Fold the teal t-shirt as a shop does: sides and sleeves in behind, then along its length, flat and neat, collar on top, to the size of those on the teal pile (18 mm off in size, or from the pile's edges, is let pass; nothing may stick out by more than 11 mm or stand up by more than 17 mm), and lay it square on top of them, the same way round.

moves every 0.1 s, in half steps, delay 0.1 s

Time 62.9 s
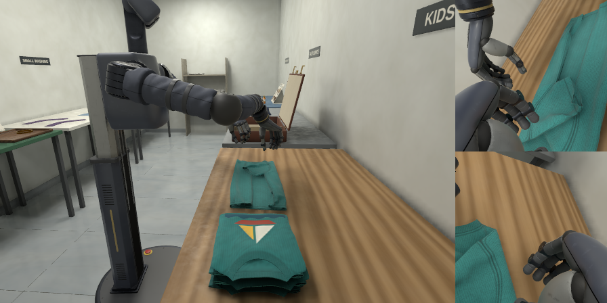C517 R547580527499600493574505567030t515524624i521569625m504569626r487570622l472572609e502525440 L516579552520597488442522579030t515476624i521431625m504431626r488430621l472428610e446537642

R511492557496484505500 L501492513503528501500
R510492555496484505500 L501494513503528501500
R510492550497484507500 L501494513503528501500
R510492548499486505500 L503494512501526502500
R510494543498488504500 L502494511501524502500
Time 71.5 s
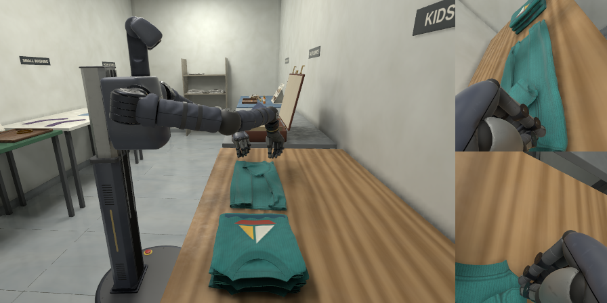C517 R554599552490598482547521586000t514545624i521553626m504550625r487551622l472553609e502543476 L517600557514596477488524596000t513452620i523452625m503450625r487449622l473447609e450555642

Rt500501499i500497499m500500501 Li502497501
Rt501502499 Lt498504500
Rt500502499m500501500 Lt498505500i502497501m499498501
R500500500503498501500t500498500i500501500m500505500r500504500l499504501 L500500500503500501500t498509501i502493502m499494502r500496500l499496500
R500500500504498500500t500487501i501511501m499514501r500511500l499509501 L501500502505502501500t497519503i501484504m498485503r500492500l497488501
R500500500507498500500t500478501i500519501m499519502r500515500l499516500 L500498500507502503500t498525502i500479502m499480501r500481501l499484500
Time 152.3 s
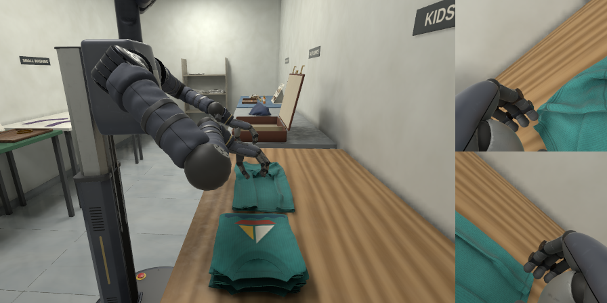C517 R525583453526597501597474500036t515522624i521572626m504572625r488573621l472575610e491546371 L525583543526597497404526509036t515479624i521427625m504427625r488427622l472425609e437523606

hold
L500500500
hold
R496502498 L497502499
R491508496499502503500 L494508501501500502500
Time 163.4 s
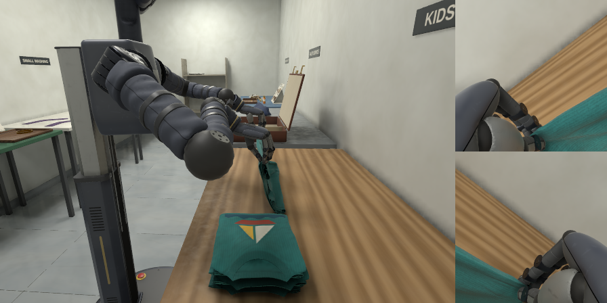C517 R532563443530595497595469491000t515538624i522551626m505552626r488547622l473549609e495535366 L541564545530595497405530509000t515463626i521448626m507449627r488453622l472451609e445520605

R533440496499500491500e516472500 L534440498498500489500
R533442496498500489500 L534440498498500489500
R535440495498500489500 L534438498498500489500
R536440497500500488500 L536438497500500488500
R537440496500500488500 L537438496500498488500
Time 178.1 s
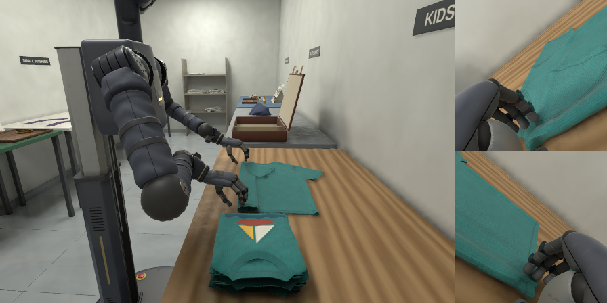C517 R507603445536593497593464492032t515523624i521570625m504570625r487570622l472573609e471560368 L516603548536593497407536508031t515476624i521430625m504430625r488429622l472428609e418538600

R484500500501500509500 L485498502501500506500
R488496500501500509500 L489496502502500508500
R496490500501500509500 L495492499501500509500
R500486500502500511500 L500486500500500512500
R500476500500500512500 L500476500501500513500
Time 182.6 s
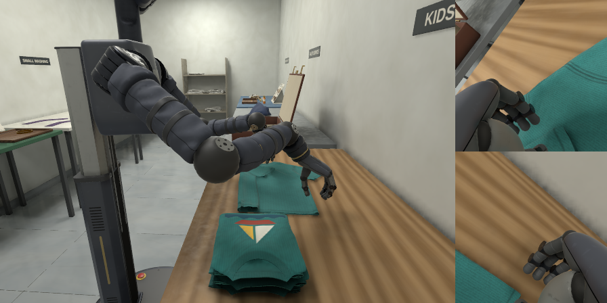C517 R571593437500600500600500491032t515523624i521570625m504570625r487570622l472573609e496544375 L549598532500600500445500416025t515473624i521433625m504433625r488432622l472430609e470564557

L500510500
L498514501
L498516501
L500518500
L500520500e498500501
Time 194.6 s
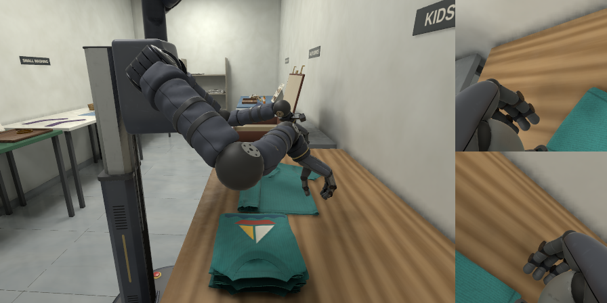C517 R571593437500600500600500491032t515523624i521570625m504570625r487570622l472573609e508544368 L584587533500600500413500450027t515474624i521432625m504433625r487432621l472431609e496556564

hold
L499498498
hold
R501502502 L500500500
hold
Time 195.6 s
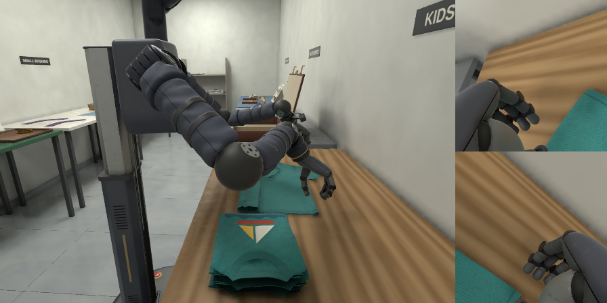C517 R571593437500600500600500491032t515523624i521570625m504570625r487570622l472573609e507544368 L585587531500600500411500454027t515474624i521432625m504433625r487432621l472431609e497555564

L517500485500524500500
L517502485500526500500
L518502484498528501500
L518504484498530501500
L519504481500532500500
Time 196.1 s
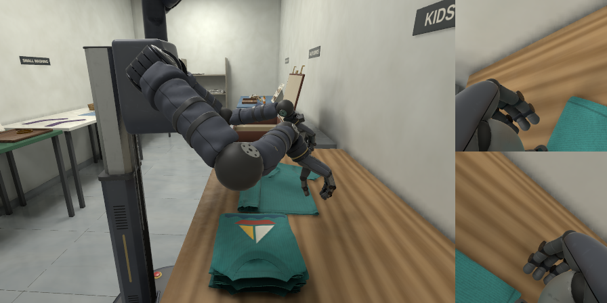C517 R571593437500600500600500491032t515523624i521570625m504570625r487570622l472573609e507544368 L590587527499600500402499478027t515474624i521432625m504433625r487432621l472431609e499553564

L519504481500534500500
L520504483500534500500
L520506483498534501500
L519506481498534501500
L517506482500534500500
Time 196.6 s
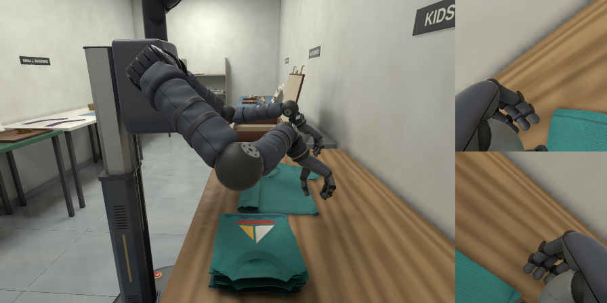C517 R571593437500600500600500491032t515523624i521570625m504570625r487570622l472573609e507544368 L595589523498600500400498506027t515474624i521432625m504433625r487432621l472431609e502550564

L517508482500534500500
L517510485501532502500
L515514486501532502500
L515514486501532502500
L513516487501530502500
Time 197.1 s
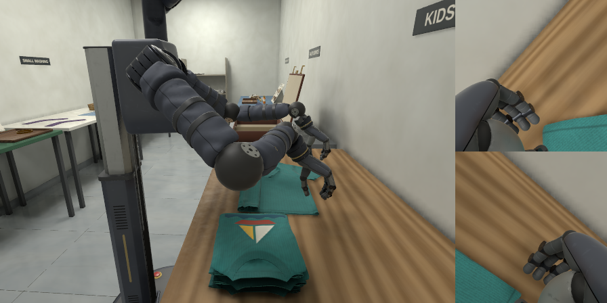C517 R571593437500600500600500491032t515523624i521570625m504570625r487570622l472573609e507544368 L600592518497600502408497539027t515474624i521432625m504433625r487432621l472431609e507546560

L511514487501528502500
L510516489500526500500
L510514489500522500500
L506512491501518502500
L505510492501516502500
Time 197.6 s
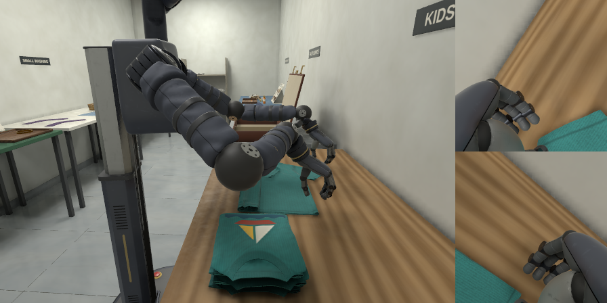C517 R571593437500600500600500491032t515523624i521570625m504570625r487570622l472573609e507544368 L603595515497600503419495559027t515474624i521432625m504433625r487432621l472431609e511544555

L503504498500510500500
hold
L500500500
hold
Rt500503500i500497500m500497500r500498500l500497500
R500506500t501509498i500496499m500498499 L500504500
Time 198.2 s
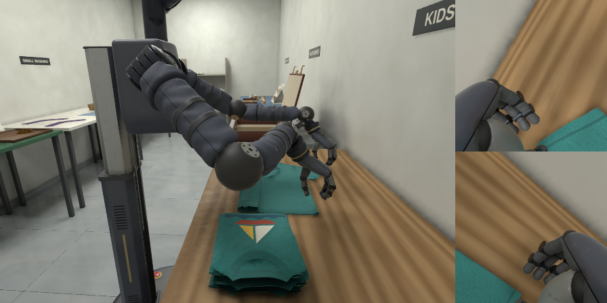C517 R571593437500600500600500491032t515523624i521570625m504570625r487570622l472573609e507544368 L603597514496600503424495565027t515474624i521432625m504433625r487432621l472431609e513543552

R500510500t500502500i500498500m500498500r500498500 L498508501
R500516500501500502500t501509498i500496499m500498499 L498512501
R502518499t499497501i500500501m500499500 L500514500
R502520499499500503500t500507499i500497500m500498500 L500516500
R502522499499500503500t499495502i500502501m500500501 L500516500
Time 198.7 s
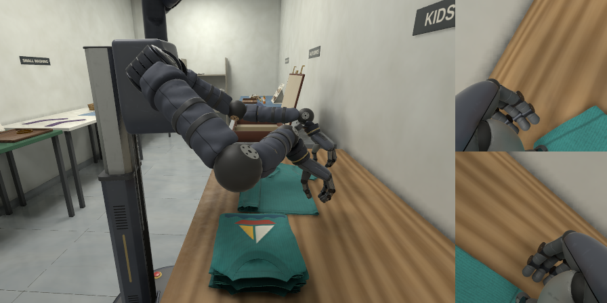C517 R571597437499600500600501491022t515530623i521566625m504567625r487568622l472570609e507546368 L603600514496600503424495565027t515474624i521432625m504433625r487432621l472431609e513544551

R501524502t500496501 L500518500
R503524501501500502500i500502500 L500518500
R502524499 L500518500
R502522499499500503500 L500516500
R502520499499500503500 L497516499
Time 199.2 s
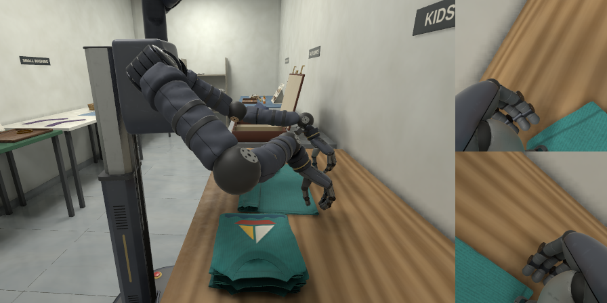C517 R572603437497600500600503491026t515526624i521567625m504567625r487568622l472570609e506548370 L603604515496600503424495564027t515474624i521432625m504433625r487432621l472431609e513545550

R502518499501500502500 L498516501
R500516500 L499514503
R500512500501500502500 L500508500
R500508500
L500504500
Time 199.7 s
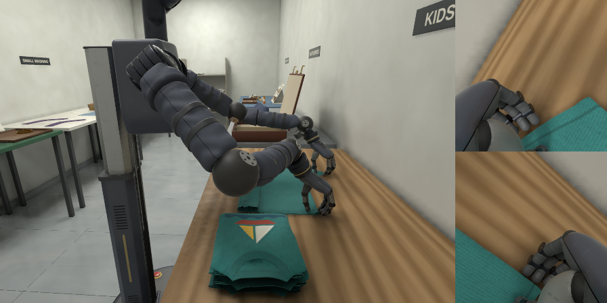C517 R572607437495600501599505491026t515526624i521567625m504567625r487568622l472570609e506549370 L603607515496600503424495564026t515474624i521433625m504433625r487432621l472431609e512545549

Rm500501500
hold
Rt500505500i500497500m500496500r500496500l500496500 Lt500497500i500503500m500504500r500503500l500505500
Rr500495500l500495500 Lt500496500i500504500m500505500r500504500
Rt500505500i500496500m500495500r500495500l500495500 Lt500496500i500505500m500505500r500504500l500506500
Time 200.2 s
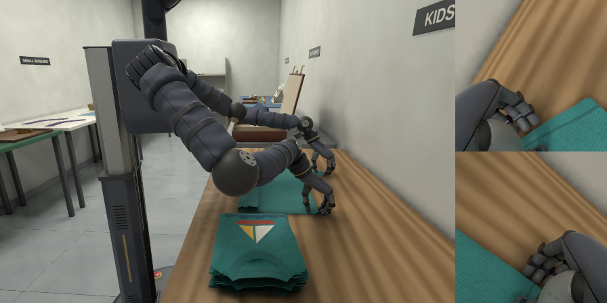C517 R572607437495600501599505491021t515529624i521565625m504564625r487565622l472567609e506549370 L603607514497600503424495565022t515472624i521435625m504436625r487435621l472434609e513545548

Rt500505500i500496500m500495500r500495500l500495500 Lt500496500i500505500m500505500r500504500l500506500
Rt500505500i500496500m500495500r500495500l500494500 Lt500496500i500505500m500505500r500504500l500506500
Rt500505500i500496500m500495500r500495500l500494500 Lt500496500i500505500m500505500r500504500l501506500
Rt500505500i500496500m500495500r500495500l500494500 Lt500496500i500505500m500505500r500504500l501506500
Rt500505500i500496500m500495500r500495500l500494500 Lt500496500i500505500m500505500r500504500l500506500
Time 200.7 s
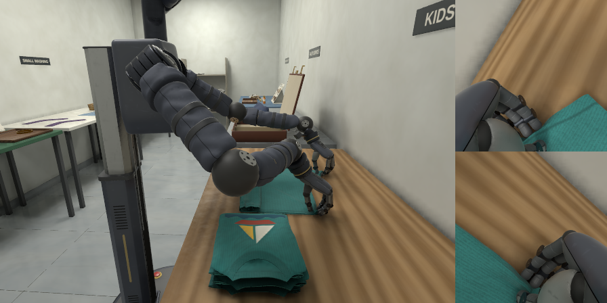C517 R572607437495600501599505491008t515535625i521560625m504557625r487557622l472558609e506549370 L603607514497600503424495564009t515467624i521442626m504443625r487441621l473443610e513545548

Rt500506500i500495500m500495500r500494500l501494500 Lt500496500i500505500m500505500r500504500l500506500
Rt500506500i500495500m500494500r500494500l501494500 Lt500495500i500506500m500505500r500504500l500506500
Rt500507500i500495500m500494500r500494500l500495500 Lt500495500i500506500m500505500r500504500
Ri500495500m500494499r500495500 Lt500494500i500507499m500506500r500505500
Rt500503498i500494499 Lt500493499i500506498r500505500
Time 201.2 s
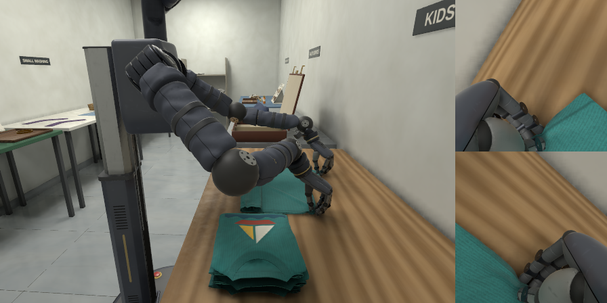C517 R572607437495600501599505491000t515538626i521555626m504551627r487548622l472549610e506549371 L603607514496600503424495564000t515464626i521449626m504449627r487447621l472451610e513545548

Ri500492498m500496498 Lt501483494i499510496m500505497r500506500
Rt501513496i499494498m500495497 Lt503469486i498518492m501509494
Rt503529490i498488495m501492496 Lt505458477i497523488m501512492
Rt505541481i497482491m501489494 Lt505459478i497524488m501512493
Rt506544477i498479489m501487492
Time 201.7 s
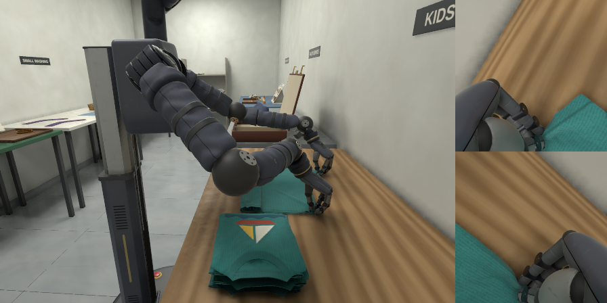C517 R572607437495600501599505491000t515538626i522553626m504551627r487547622l472549610e506549371 L603607515496600503424495564000t515462625i522449626m506450626r487453621l472451610e513545548

L500504500
hold
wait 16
R500502500499500498500 L498498501500498500500
R499496498 L497490502497496499500
R499492498499500498500 L495484503496494498500
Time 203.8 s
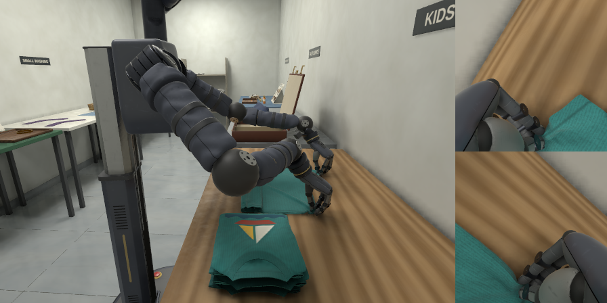C517 R572607437496600501600504491000t514541625i521552626m505552627r487547622l472549610e506549370 L603607515496600503423495564000t515462625i522450626m505450626r487453621l472451610e512546550

R497488499500500496500 L494478501498494497500e489502528
R497486502 L491476501498494497500
R496486500500500496500 L489476502498494497500
R497486499499500494500 L486478504498492497500
R496488500499500494500 L486478504497490495500
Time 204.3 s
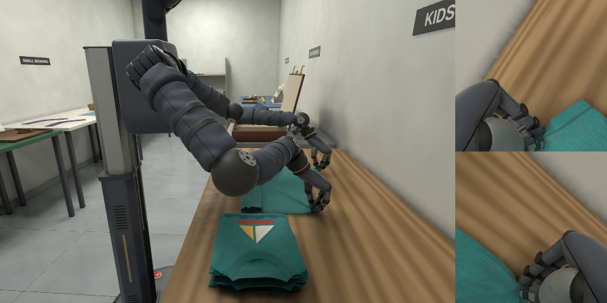C517 R571604437498600500600502491000t514541625i521552626m505552627r487547622l472549610e505549369 L601602515499600501420499560000t515462625i522450626m505450626r487453621l472451610e509547556

R493488500500500496500 L483476503495488496500
R491486501501500495500e498492492 L479474504495488496500
R489484502500500493500 L474472504497488495500
R487484501498500492500 L473474505498486497500
R485488502499500494500 L468476505498484497500
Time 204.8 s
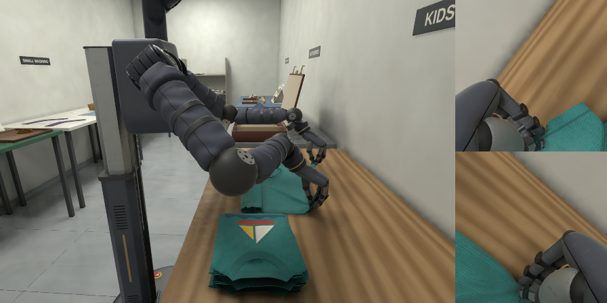C517 R569600437505600500599495491000t514541625i521552626m505552627r487547622l472549610e504547367 L595594516504600498413505550000t515462625i522450626m505450626r487453621l472451610e501550565

R483488503500500493500 L465476505497486495500
R482488501499500491500 L465476505497486495500
R482490501499500491500 L464478506497484495500
R483492503500500493500 L463482504499484494500
R480492503499500494500 L461484505498484492500
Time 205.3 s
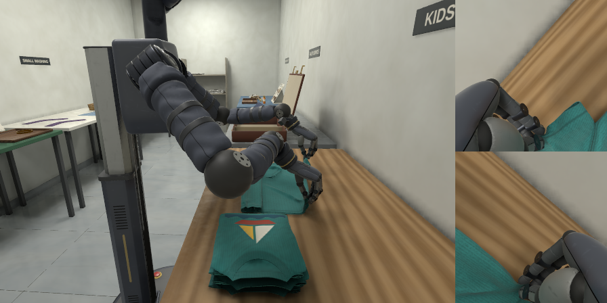C517 R565597438512599499599488491000t514541625i521552626m505552627r487547622l472549610e501548366 L586588517509599496407510536000t515462625i522450626m505450626r487453621l472451610e492554572

R480492503498500492500 L459486506498484492500
R479494504499500491500 L455486506499484494500
R478496502499500491500 L455486506499484494500
R477496500499500491500 L454488505499484494500
R478496502499500491500 L452492506499484494500
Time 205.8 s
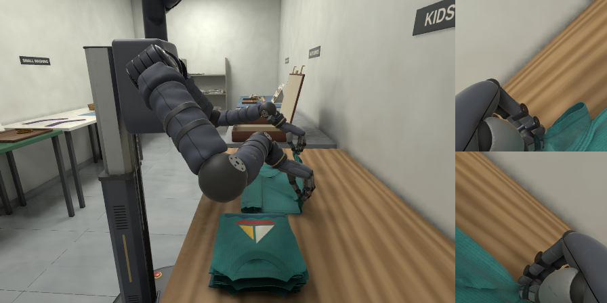C517 R560595438520598498598480491000t514541625i521552626m505552627r487547622l472549610e498549364 L575584519517598496404517522000t515462625i522450626m505450626r487453621l472451610e481558576

R476498503499500491500 L453494507498484492500
R478500502499500491500 L455498506499484491500
R479500504499500491500e493504497 L455502506500482493500
R479502504499502491500 L455506504500482493500e462516502
R480504503499502491500 L455508504500484493500
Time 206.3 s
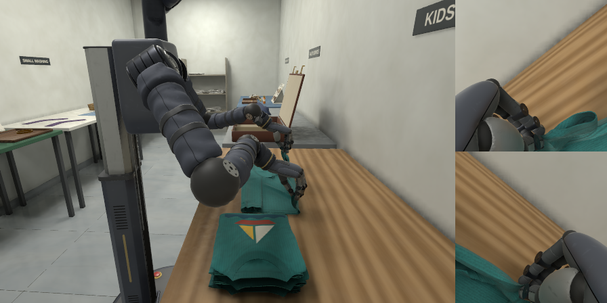C517 R554595439528596498596472491000t514541625i521552626m505552627r487547622l472549610e496551364 L563583521525597498403525506000t514461625i522450626m505450626r487453621l472451610e470563578

R479506504499500491500 L456510505502484492500
R479506504499500491500 L456512505502484492500
R480506503498502492500 L457514503499484491500
R480508503498502492500 L460516503499484491500
R482508501499500491500 L463518504500484493500
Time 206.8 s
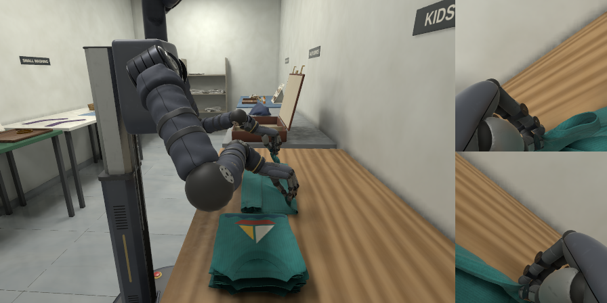C517 R549596440535593496593464490000t514541625i521552626m505552627r487547622l472549610e492554365 L552586522532595503406532492000t514461625i522450626m505450626r487453621l472451610e457568576

R482508501499500491500 L464516503500484493500
R484508500500500493500 L466516502502486492500
R485508502500502493500 L466516502502488492500
R487508501499502494500 L469518503503488493500
R486510504499500494500 L472520503503488493500e469504491
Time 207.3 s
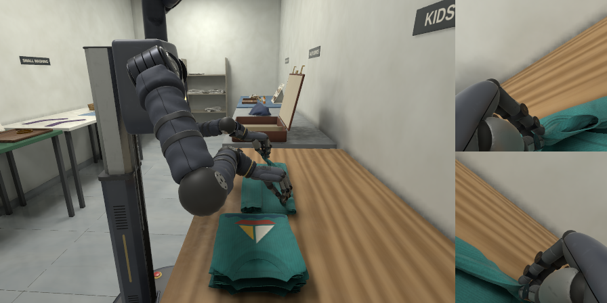C517 R545598440542591495590457490000t514541625i521552626m505552627r487547622l472549610e489557365 L543590523539592508410540480000t514461625i522450626m505450626r487453621l472451610e446571572

R487510501499500494500 L473520502501490495500
R488510500500502496500 L475520501501490495500
R489510502500502496500 L477520500501490495500
R489510502500500496500 L478520502503492493500
R491510501499500494500 L480520503502492496500
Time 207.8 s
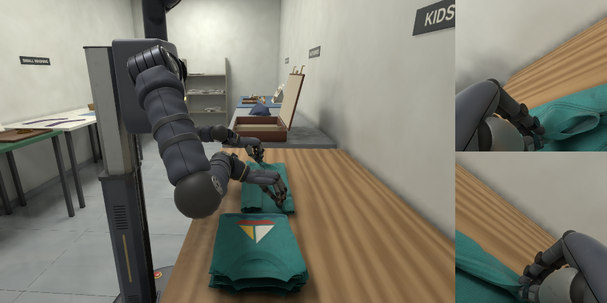C517 R542600441546589494588454489000t514541625i521552626m505552627r487547622l472549610e487559366 L536595524542590513414544473000t514461625i522450626m505450626r487453621l472451610e440572570

R491508501 L482518501502492496500
R493508500500500496500 L484516500501492495500
R494508501500500496500 L484516500501494495500
R494508501 L486516499501494497500
R494506501501502497500 L488514500501494497500
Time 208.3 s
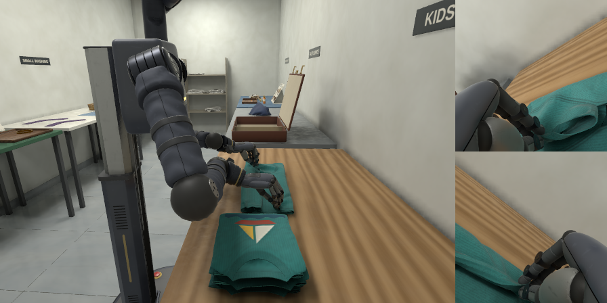C517 R540603441550586494586449490000t514541625i521552626m505552627r487547622l472549610e485560367 L532600524545587518419549468000t514461625i522450626m505450626r487453621l472451610e434572567

R496504500 L494508501
hold
L500500500
hold
hold
R500500500501500509500t506537480i498481491m500487493r500501500l500501500e510494497 L498500501499500505500t505464481i497521490m500511494r500499500l500498500
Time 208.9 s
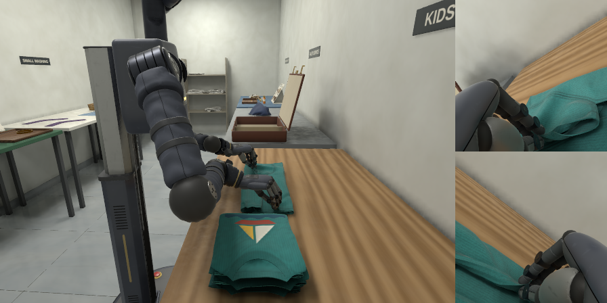C517 R539604441551586494585449489000t514541625i521552626m505552627r487547622l472549610e484561367 L530602524546587519420550466000t514461625i522450626m505450626r487453621l472451610e432573566

R497500499500500516500t503520490i499493496m499497496r500508500l499506500 L497500499496500512500t503480491i498508496m499501497r500491501l498493500
R497500499503500520500t501496498i500511501m499511500r500515500l499516500 L497500499495500515500t501503498i499490500m500490498r500487501l499485500
R498500501503500520500t501486500i500515501m500512500r500517501l500518500 L497500499492500514500t501513500i500489499m500484499r500485500l500482500
R497498502503500520500t501482500i500514499m501514499r501510499 L497500499492500514500t502516501i500483500m501485500r501491499l501488500
R496498500503500520500t500487501i500507499m500508499r500507499l501507500 L497500499495500515500i500488500m500491501r500491500l501493499
